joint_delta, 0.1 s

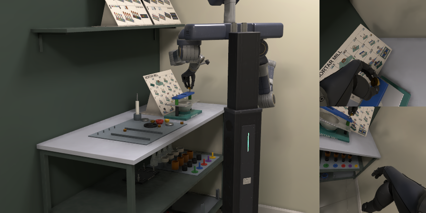R joints 106 13 -61 116 36 -92 -32, 354 -399 151, 0 0 -100, 100 0 0, 84, tips 15 -3 124, 23 96 125, 7 96 125, -10 40 66, -22 39 60. L joints -16 79 -83 32 45 -67 68, 672 -81 183, 0 -2 -100, -98 -19 1, 20, tips 15 -26 124, 24 -62 126, 5 -62 125, -10 -43 56, -22 -42 51. Torso joints 706. Base. Camera -1967 1197 644, 91 -36 -20, -37 -93 -1

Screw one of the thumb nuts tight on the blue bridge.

R500500500500500500500501t500499500i500501500m500500500r500500500l500500500 L497490499493494511503485t500479494i498511496m500511495r500500500l501501501 B500500500
